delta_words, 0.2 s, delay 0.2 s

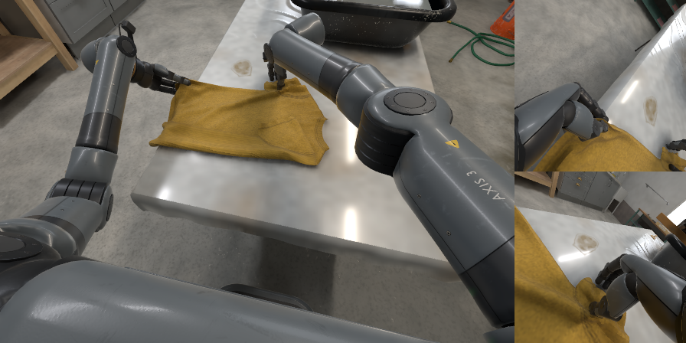R 63 470 647, -1 100 0, -25 -1 97, 36, tips 17 21 124, 26 73 125, 6 73 124, -15 73 121. L -221 456 622, 91 40 9, 36 -67 -65, 0, tips 16 -37 124, 24 -49 124, 6 -49 125, -13 -47 121. Base. Head 12 57. Camera 1212, 0 84 54, 100 0 0

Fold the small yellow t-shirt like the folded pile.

R down 5 tipaway 0 open 1t500499500i500499500m500500500r500500500 L down 1 tipaway 0t506462479i498523488m500513493r500500500 B500500500
